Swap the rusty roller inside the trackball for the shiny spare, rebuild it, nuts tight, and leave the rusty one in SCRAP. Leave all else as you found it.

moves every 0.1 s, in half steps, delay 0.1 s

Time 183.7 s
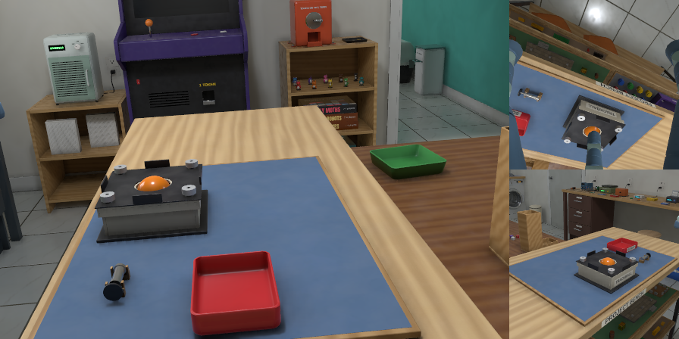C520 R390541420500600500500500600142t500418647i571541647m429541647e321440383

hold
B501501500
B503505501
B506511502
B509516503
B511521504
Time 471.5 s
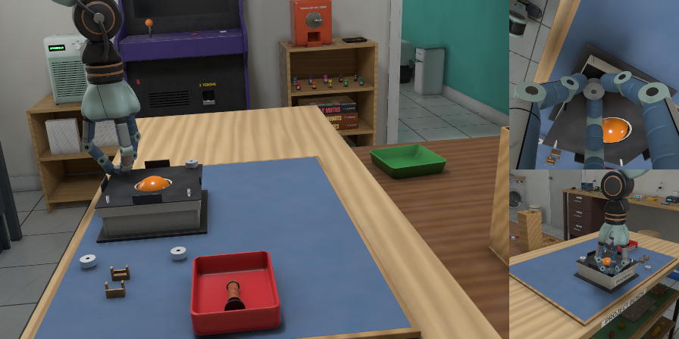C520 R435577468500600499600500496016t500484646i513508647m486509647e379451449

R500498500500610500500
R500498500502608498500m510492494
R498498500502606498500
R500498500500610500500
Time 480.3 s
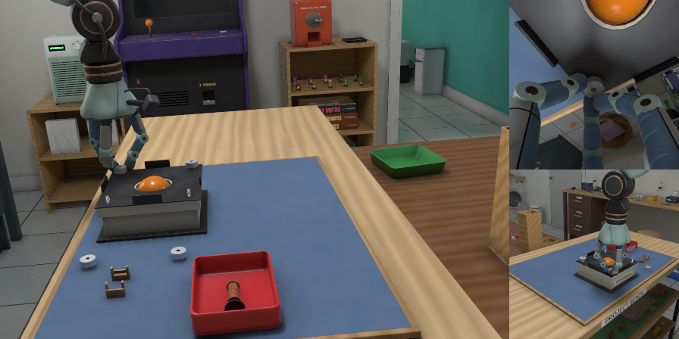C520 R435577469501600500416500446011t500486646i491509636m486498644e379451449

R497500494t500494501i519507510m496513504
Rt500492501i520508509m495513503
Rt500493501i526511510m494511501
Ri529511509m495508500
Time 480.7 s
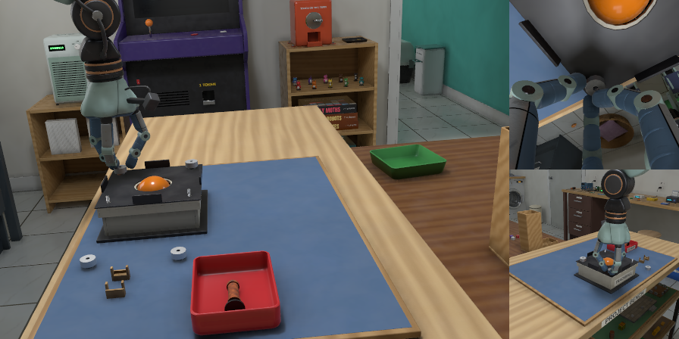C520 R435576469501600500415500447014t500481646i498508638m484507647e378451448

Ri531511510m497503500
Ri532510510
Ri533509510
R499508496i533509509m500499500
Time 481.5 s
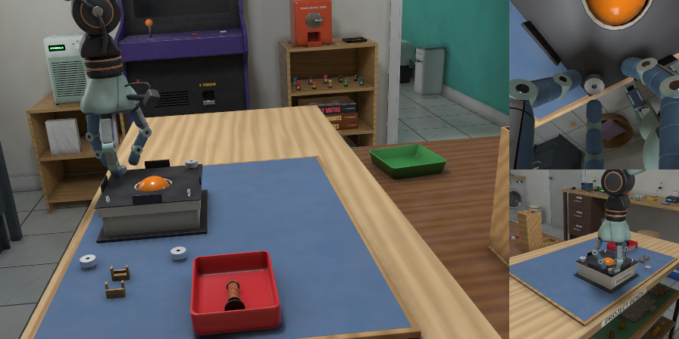C520 R436574468500600500416500446041t500476647i535517649m479512647e377450448

hold
Ri496499499
R500498500
R500486498500498500500
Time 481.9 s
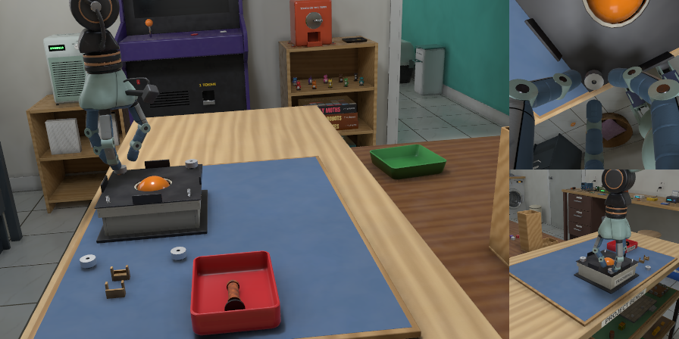C520 R435573468500600500416500446032t500476647i522512647m479512647e376449448

R499474494500494500500
R500480484500482500500
R501490474500472500500
R500496470500468500500
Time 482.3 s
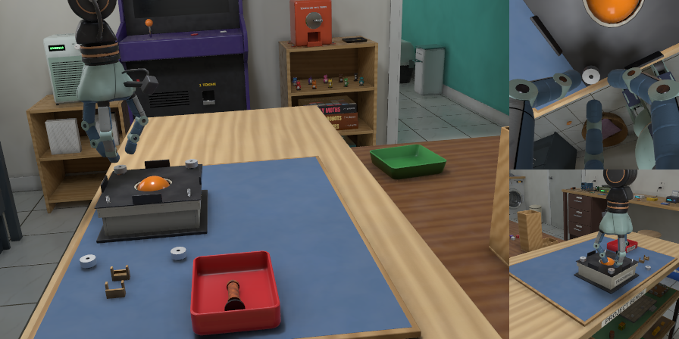C520 R435569467500600500420500441032t500477647i521512647m479512647e374448446

R500500470498468500500
R500500470498470500500
R500500468500468500500
R500500466500466500500
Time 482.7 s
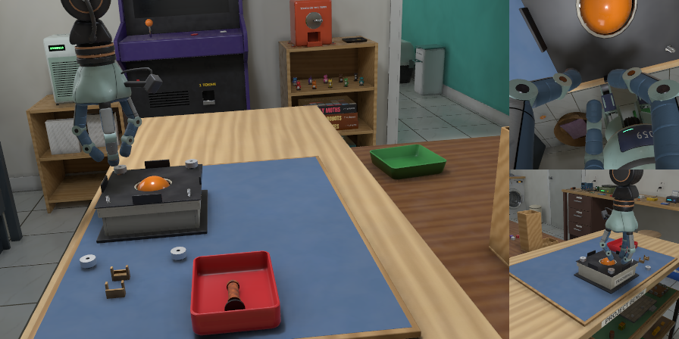C520 R435568460500600499436500423032t500477647i521512647m479512647e373447444

R499500462500462500500
R499500448500446500500
R499500430498428500500
R501500413498412500500
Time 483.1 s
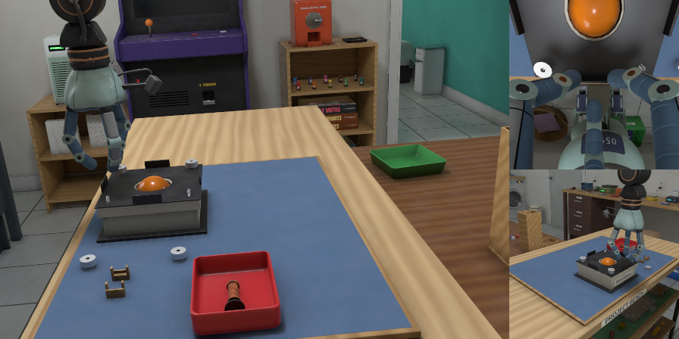C520 R435568451500600500464500407032t500477647i521512647m479512647e372447442

R500500405498400500500
R500500401498396500500
R500506401498396500500
R499526413498400500500
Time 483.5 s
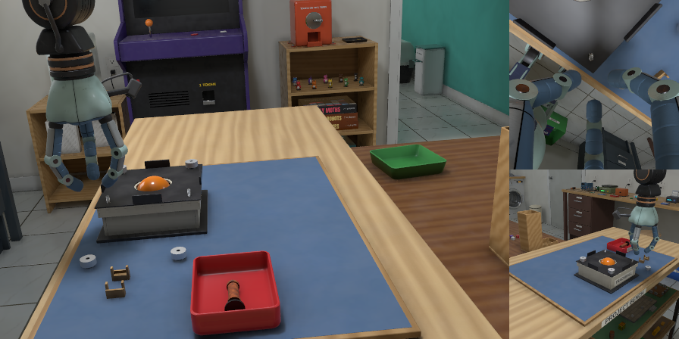C520 R435568431500600500534500406032t500477647i521512647m479512647e371446436

R501544431498406500500
R500554456498416500500
R501556480498432500500
R499550494498454500500
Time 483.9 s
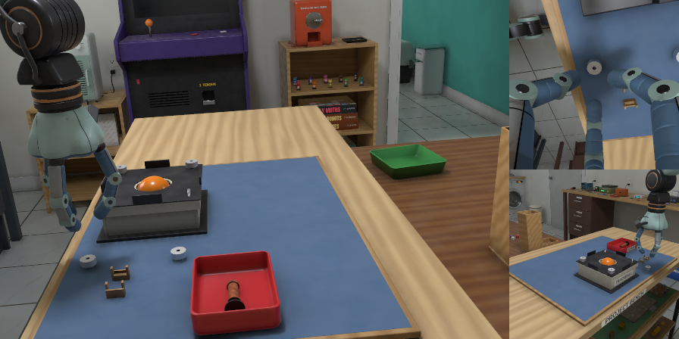C520 R435577416500600500586500449032t500477647i521512647m479512647e378450431

R500536500498476500500
R500520500500490500500
hold
hold
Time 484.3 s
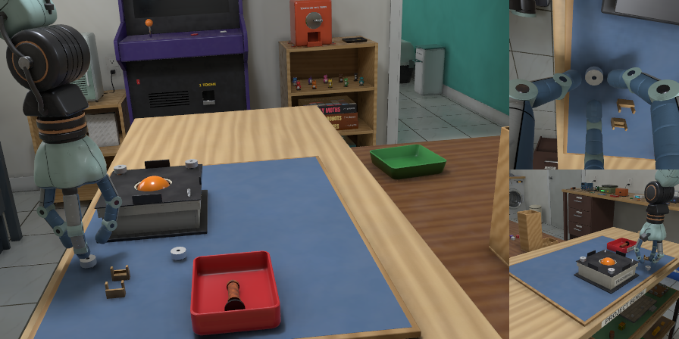C520 R435585415500600500596500471032t500477647i521512647m479512647e383453429

hold
R498512500
R500526500
R500528500
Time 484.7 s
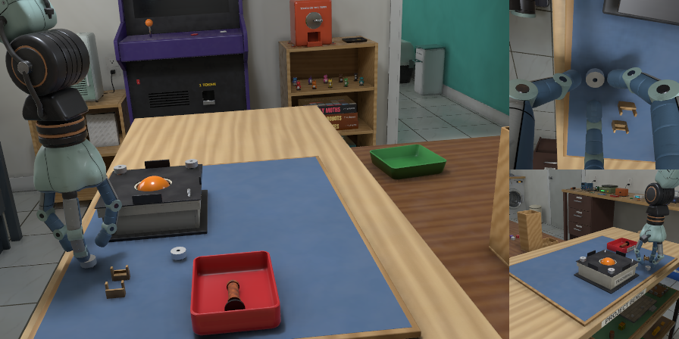C520 R435587415500600500596500471032t500477647i521512647m479512647e384454429

R500524500
R500514500
hold
hold
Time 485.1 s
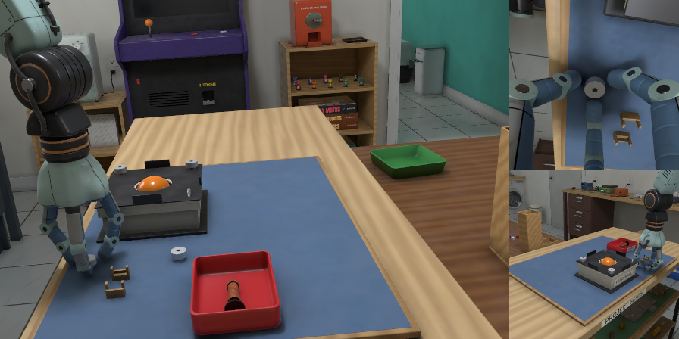C520 R435591415500600500596500471032t500477647i521512647m479512647e388456428

Rt500505500i495497500m505497500
hold
Rt500505500i495497500m505497500
Rt500505500i495497500m505497500
Rt500505500i495497500m505497500
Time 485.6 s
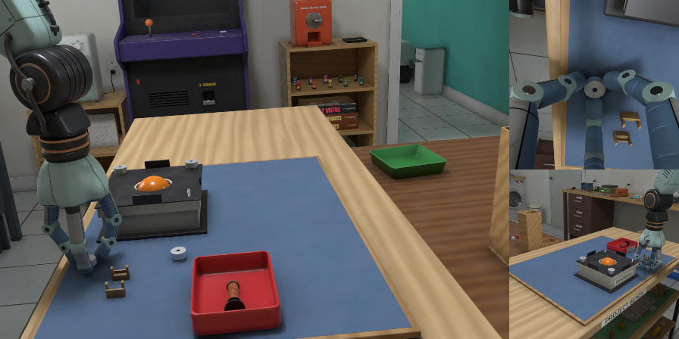C520 R435591415500600500596500471021t500482647i516509647m484509647e387456428

Rt500503500i499499500m501500500
Rt500503498i495497497m505497497
Rt500506496i490495494m509495494
R500498500t500509495i487493493m512493493
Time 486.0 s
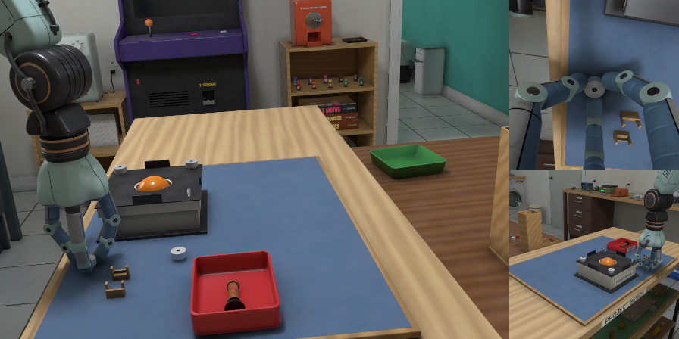C520 R435591415500600500596500471017t500484647i515509647m486509647e387456428

R500484500500496500500i489494494
R500468502500488500500m510494495
R500458500500452498500i490493494
R498456500498414500500
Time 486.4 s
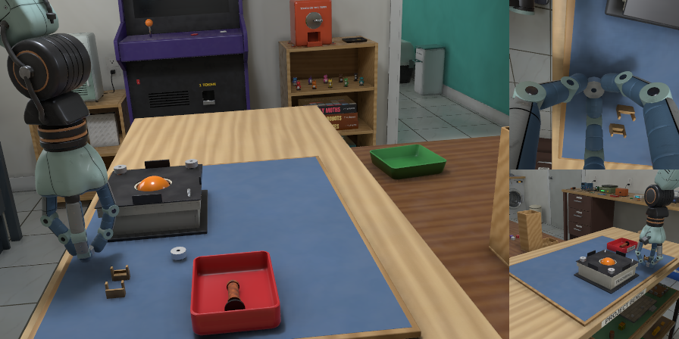C520 R435586415500600500598500480016t500484646i514508646m486508646e385454429

R500458500498398500500
R501458504500394502500
R501458508500394502500
R502458512498394500500
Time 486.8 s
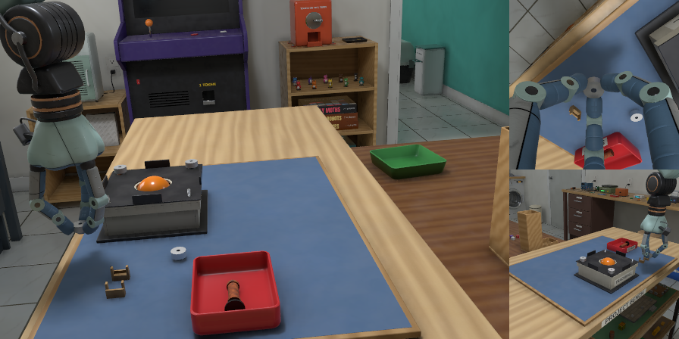C520 R435576415500600500584500554016t500484646i514508646m486508646e378450431

R503462520498394500500
R504468528500394502500
R504476534500394502500
R505486538500396500500
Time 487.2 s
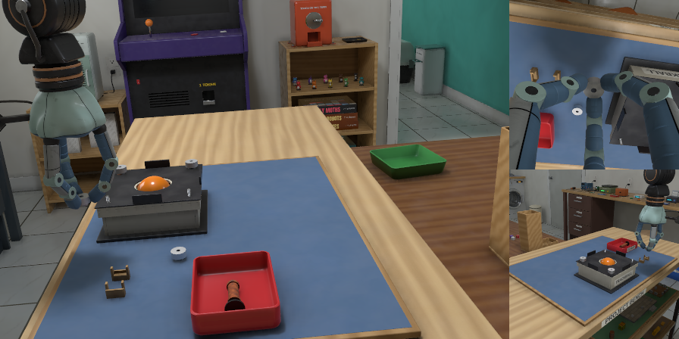C520 R435569420500600499520501598016t500484646i514508646m486508646e373447433

R505492538500402500500
R505498536500412500500
R504500534500418500500
R504500532500424500500i490493495m509493495
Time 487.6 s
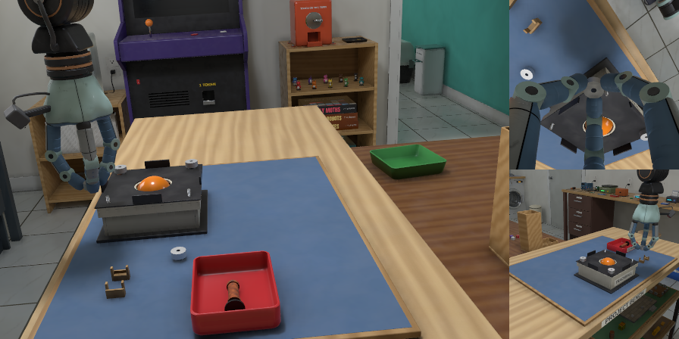C520 R436567428500600499451501587016t500484646i514508646m486508646e372447436

R504502532500424500500
R504504532500424500500
R504506530500426500500
R503508524500434500500
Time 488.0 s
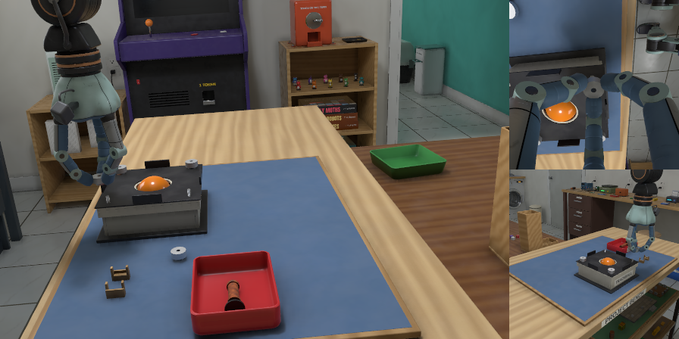C520 R437568435500600499411501546016t500484646i514508646m486508646e372447437

R502506514500460500500
hold
hold
R500498500500500500500
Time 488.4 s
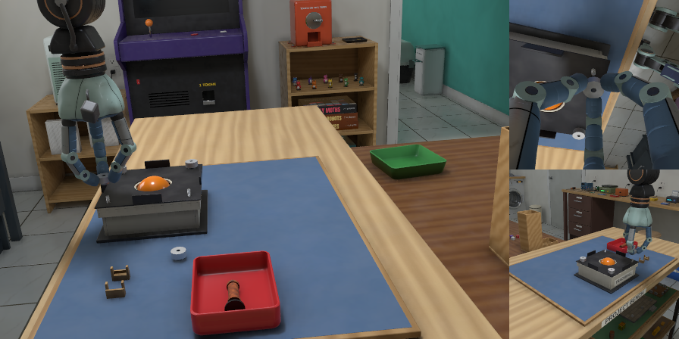C520 R438569438500600499403501523016t500484646i514508646m486508646e373447438

R500500500
R500506500
R500514500
R500516500
R500516500
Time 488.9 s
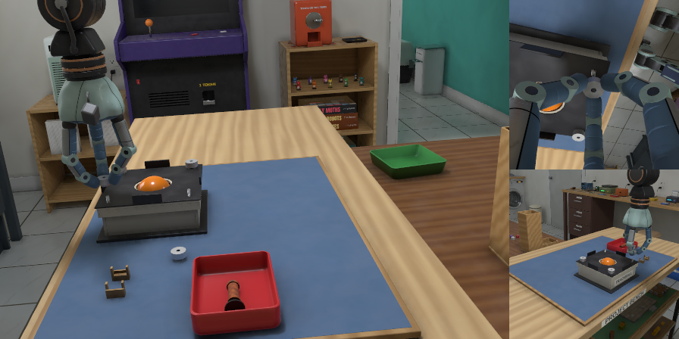C520 R438570438500600499403501523016t500484646i514508646m486508646e374448438

R500514500
R500510500
R500506500
R500506500
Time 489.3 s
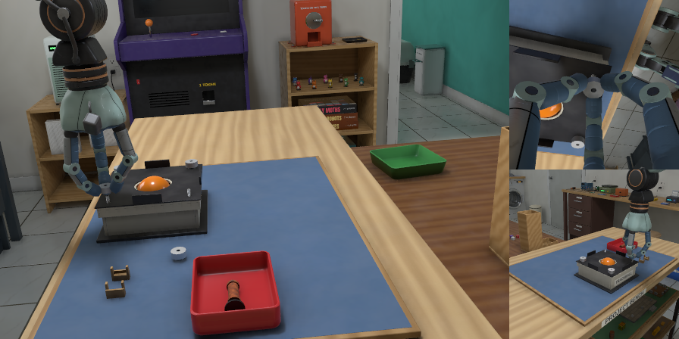C520 R438573438500600499403500523016t500484646i514508646m486508646e376449438

R500506500
R500504500
R500506500
R500508500
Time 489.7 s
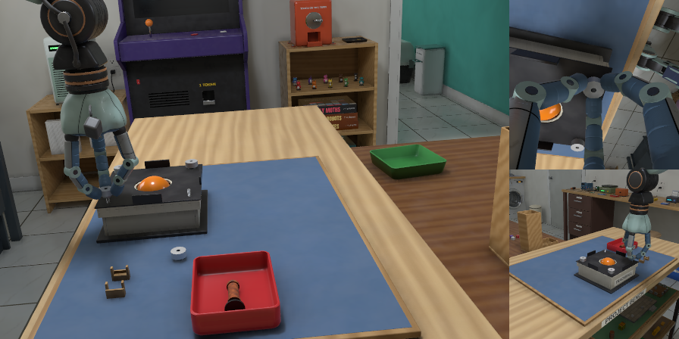C520 R438574438500600499403501523016t500484646i514508646m486508646e377449438

R500508500
R500506500500506500500i491492495
R500504500500546500500
R500502500500588500500
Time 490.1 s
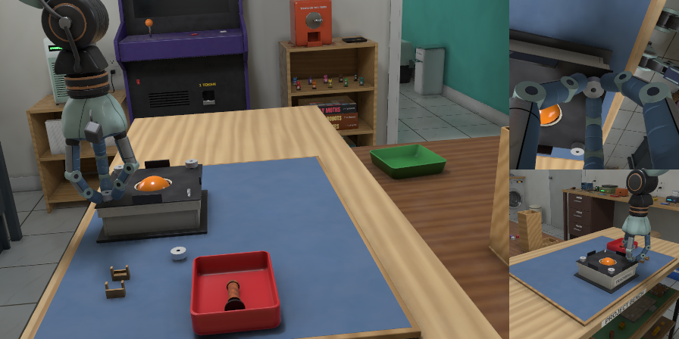C520 R438576438500600499403500524016t500484646i514508646m486508646e378450438

R500500500502606500500
R500500500502610500500
R500502500500612500500
R498500500500610500500
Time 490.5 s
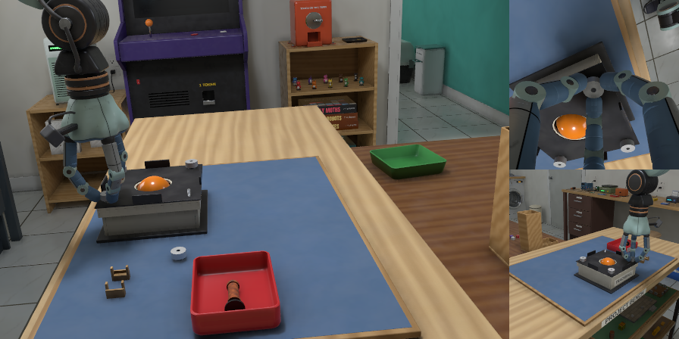C520 R438576438500600500444500583016t500484646i514507646m486508646e378450438

R498500498500610500500
R498502498500612500500
R498500500500612500500i490494495m509492495
R498500500502608500500
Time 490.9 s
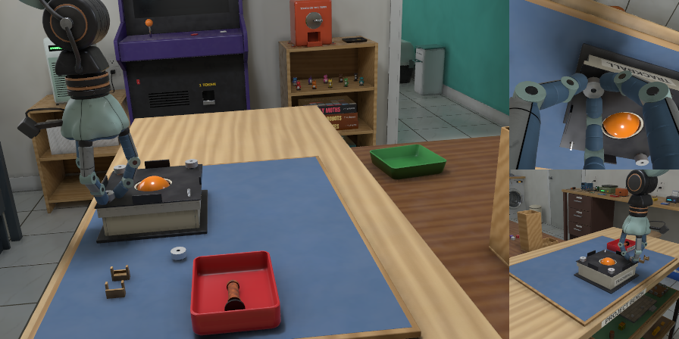C520 R438576438500600499525501597016t500484646i514507646m486508646e378450438

R498500500502608498500
R498500500500610500500
R498500500500612500500
R498500500502610500500
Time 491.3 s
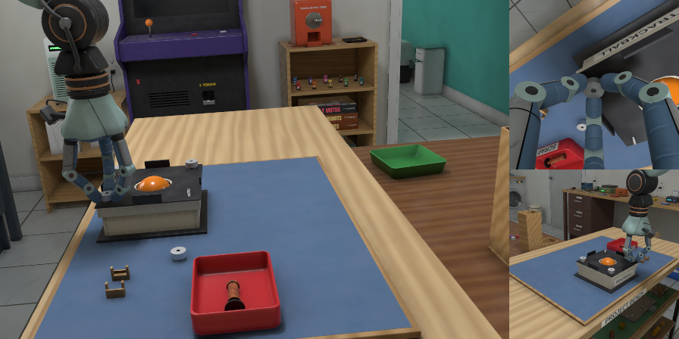C520 R438576438500600499588500547016t500484646i513508646m485508647e378450438

R498500500502610500500
R498500500500610500500
R498500500500610500500
R498500500502610498500
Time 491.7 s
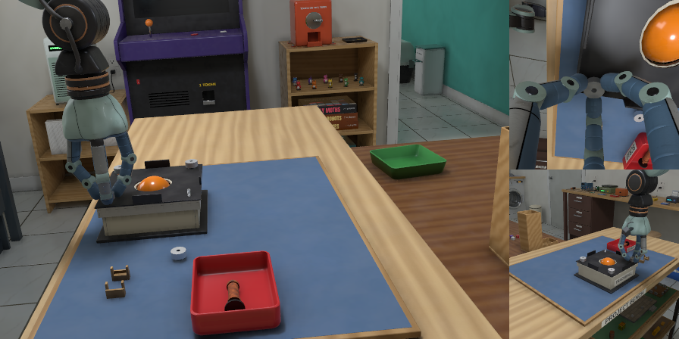C520 R438576438500600499594500466016t500484646i514508647m486508646e378450438

R498500500502610498500
R498500500500612500500
R498500500500612500500
R498500502502610500500
